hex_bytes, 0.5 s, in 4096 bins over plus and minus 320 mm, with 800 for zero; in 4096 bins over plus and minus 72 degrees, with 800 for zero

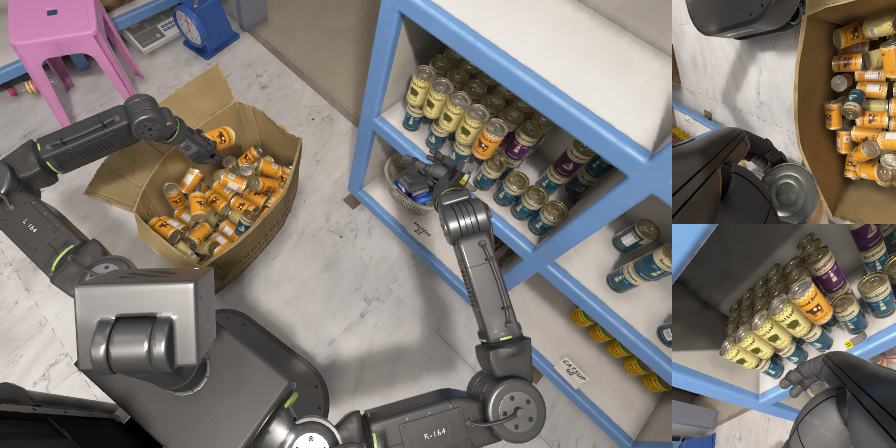R 219 662 494, -63 22 75, 74 47 48, 71, tips 12 -3 105, 20 81 106, 5 81 106, -8 34 56, -18 32 50. L -261 827 631, 21 61 76, -50 -60 62, 46, tips 13 -9 104, 20 -67 105, 5 -69 105, -8 -36 47, -19 -35 43. Base. Camera 1364, 6 89 45, 100 -7 0

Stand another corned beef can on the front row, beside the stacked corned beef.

8557468BE86A884A641DB80080080080080080080080080080080080080080080042178277182B5878539C1800800800800800800800800800800800800800800800800800800
